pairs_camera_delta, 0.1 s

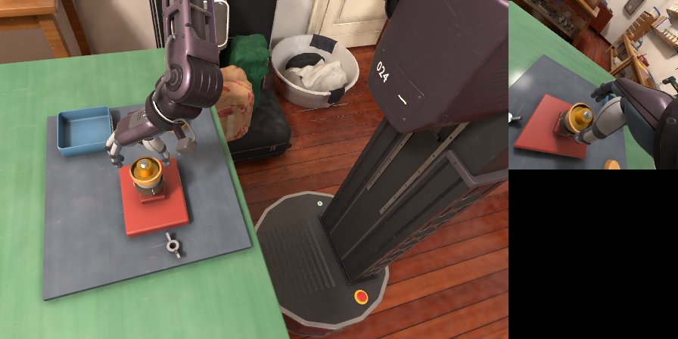R -197 -16 590, -10 55 83, -99 -3 -10, 67, tips 12 -1 105, 20 79 105, 6 79 105, -9 34 55, -18 32 50. Base. Camera 653, 10 -55 -83

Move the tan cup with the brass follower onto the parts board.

position x=-4 y=+13 z=+22 rotation rx=+0.1 ry=+0.1 rz=+0.3 grip=-9 thumb thumb_x=+0 thumb_y=+4 thumb_z=+0 index index_x=+0 index_y=-5 index_z=+0 middle middle_x=+0 middle_y=-5 middle_z=+0 ring ring_x=+0 ring_y=+0 ring_z=+0 little little_x=+0 little_y=+0 little_z=+0
